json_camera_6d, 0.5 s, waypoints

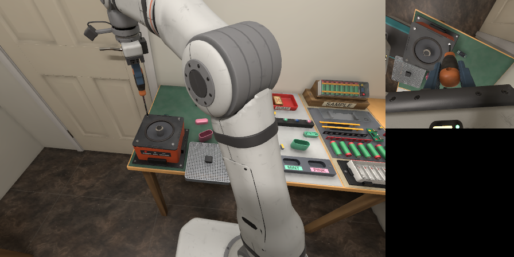R -176 -165 563, 0 67 74, -40 -68 61, 31. Base. Head 8 48. Camera 579, 0 -67 -74
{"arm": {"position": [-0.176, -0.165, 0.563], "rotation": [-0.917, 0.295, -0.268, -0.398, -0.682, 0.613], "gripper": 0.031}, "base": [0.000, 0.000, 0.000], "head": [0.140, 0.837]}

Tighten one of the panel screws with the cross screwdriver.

{"arm": {"position": [-0.178, -0.168, 0.561], "rotation": [-0.124, 0.737, -0.665, -0.992, -0.095, 0.079], "gripper": 0.022}, "base": [0.000, 0.000, 0.000], "head": [0.140, 0.838]}
